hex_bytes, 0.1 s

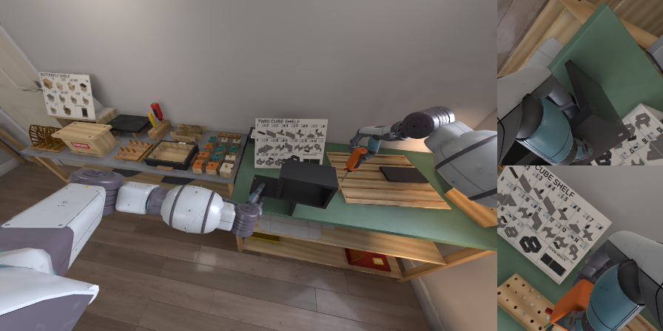R 477 474 546, -1 100 1, -17 -1 99, 35, tips 22 28 153, 31 83 155, 6 84 154. L 60 635 472, 43 0 90, 0 -100 0, 10, tips 20 -37 155, 29 -67 153, 6 -67 154. Base. Camera 756, 0 71 71, 100 0 0

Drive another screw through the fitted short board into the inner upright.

8A584F83A800800800D42800800800800800800800800800800800800800800800FFF800800800800800800800800800800800800
